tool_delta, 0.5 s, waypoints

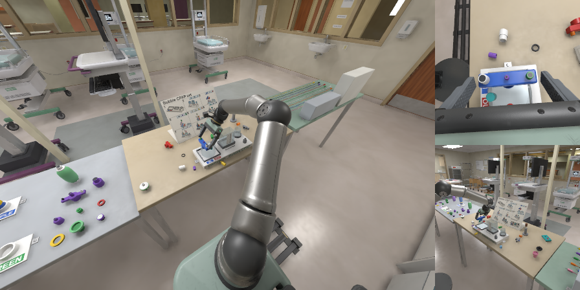R -72 566 621, -51 80 -32, -53 1 85, 109. Base. Camera 706, 0 69 72, 100 0 0

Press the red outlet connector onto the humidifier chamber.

R555547478493490534500 B500500500
